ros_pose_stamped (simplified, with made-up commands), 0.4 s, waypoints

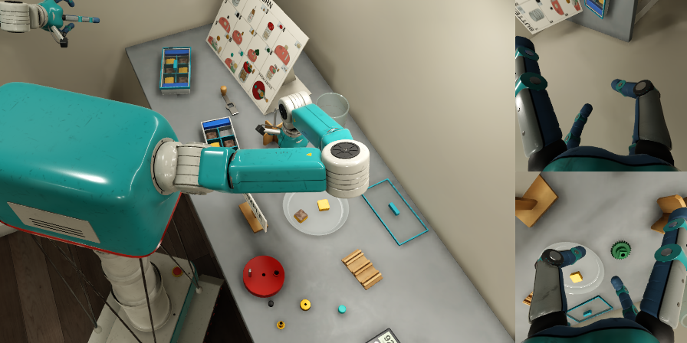R 307 -444 126, 1 0 -100, 77 -63 1, 55, tips 0 -37 123, 97 0 108, 0 31 123, -96 0 108. L 489 259 330, 81 -12 -57, -58 -2 -82, 43, tips 0 28 123, 96 0 108, 0 -28 123, -93 0 111. Base. Camera -517 -553 1272, 54 14 -83, 25 -97 1
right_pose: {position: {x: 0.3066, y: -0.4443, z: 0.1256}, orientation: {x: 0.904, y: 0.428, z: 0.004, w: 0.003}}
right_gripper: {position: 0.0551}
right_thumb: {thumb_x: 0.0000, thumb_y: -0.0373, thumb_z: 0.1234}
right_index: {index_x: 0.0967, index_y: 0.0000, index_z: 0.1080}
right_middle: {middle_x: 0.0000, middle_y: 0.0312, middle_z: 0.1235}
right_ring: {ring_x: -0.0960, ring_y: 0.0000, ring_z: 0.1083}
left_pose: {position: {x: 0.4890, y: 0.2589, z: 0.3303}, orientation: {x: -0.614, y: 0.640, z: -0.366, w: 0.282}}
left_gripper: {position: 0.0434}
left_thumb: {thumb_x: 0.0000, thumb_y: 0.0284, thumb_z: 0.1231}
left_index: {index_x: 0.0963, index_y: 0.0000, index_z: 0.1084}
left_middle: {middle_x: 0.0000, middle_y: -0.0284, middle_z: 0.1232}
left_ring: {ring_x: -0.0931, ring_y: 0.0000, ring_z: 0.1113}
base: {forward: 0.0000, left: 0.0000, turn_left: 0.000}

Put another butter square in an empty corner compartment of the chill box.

right_pose: {position: {x: 0.2456, y: -0.5048, z: 0.1058}, orientation: {x: 0.890, y: 0.456, z: 0.005, w: 0.002}}
right_gripper: {position: 0.0430}
right_thumb: {thumb_x: 0.0000, thumb_y: -0.0301, thumb_z: 0.1229}
right_index: {index_x: 0.0952, index_y: 0.0000, index_z: 0.1096}
right_middle: {middle_x: 0.0000, middle_y: 0.0264, middle_z: 0.1228}
right_ring: {ring_x: -0.0959, ring_y: 0.0000, ring_z: 0.1089}
left_pose: {position: {x: 0.4888, y: 0.2591, z: 0.3304}, orientation: {x: -0.614, y: 0.640, z: -0.366, w: 0.282}}
left_thumb: {thumb_x: 0.0000, thumb_y: 0.0283, thumb_z: 0.1231}
left_index: {index_x: 0.0965, index_y: 0.0000, index_z: 0.1082}
left_middle: {middle_x: 0.0000, middle_y: -0.0287, middle_z: 0.1236}
left_ring: {ring_x: -0.0963, ring_y: 0.0000, ring_z: 0.1081}
